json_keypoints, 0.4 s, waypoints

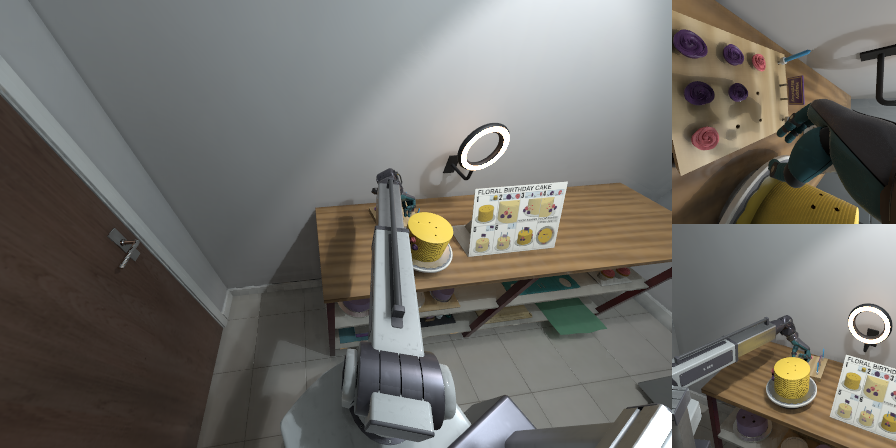R 551 -515 934, -54 3 -84, 28 -93 -22, 36, tips 14 23 122, 24 73 123, 6 73 123, -8 31 78, -18 32 70. Base. Camera 25 131 1655, 62 -33 -71, -47 -88 0
{"arm": {"points": [615.5, -519.2, 1035.2, 543.0, -489.4, 940.1, 558.8, -541.3, 928.0], "thumb": [14.5, 22.5, 121.9], "index": [23.7, 73.1, 123.2], "middle": [6.1, 73.1, 123.0], "ring": [-8.5, 31.5, 78.4], "little": [-18.1, 32.5, 70.2]}, "base": [0.0, 0.0, 0.000]}

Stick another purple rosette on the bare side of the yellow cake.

{"arm": {"points": [633.1, -496.5, 1037.7, 572.2, -492.8, 930.7, 608.9, -534.1, 922.9], "index": [23.6, 73.0, 123.2], "middle": [6.1, 72.7, 123.0], "ring": [-8.6, 30.7, 77.6], "little": [-17.6, 32.0, 70.2]}, "base": [0.1, 0.0, 0.000]}
